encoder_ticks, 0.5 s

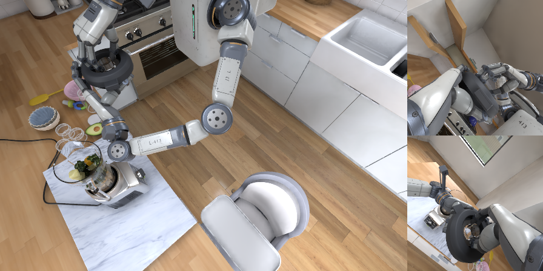R joints 119 16 -89 115 -102 91 -92, 388 35 1459, 9 -9 -99, 98 17 8, 33, tips 7 22 123, 24 68 125, 7 73 125, -10 43 56, -22 42 51. L joints 51 34 -62 68 -7 84 168, 392 42 1435, -80 -53 30, -60 77 -24, 96, tips 22 11 123, 21 -130 107, 1 -119 117, -17 -105 119, -31 -125 83. Torso joints 923. Camera 478 535 1825, -34 -38 -86, -77 64 1
3407,2229,1034,3360,886,3086,1004,33,7,22,123,24,68,125,7,73,125,-10,43,56,-22,42,51,2632,2438,1346,2819,1972,2999,3960,96,22,11,123,21,-130,107,1,-119,117,-17,-105,119,-31,-125,83,923

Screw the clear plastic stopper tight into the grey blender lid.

3364,2330,1062,3416,861,2962,801,41,18,18,125,24,74,126,7,74,125,-10,41,63,-21,39,56,2630,2440,1346,2818,1973,2999,3960,96,12,-6,126,21,-130,107,3,-108,119,-14,-96,120,-31,-125,84,923
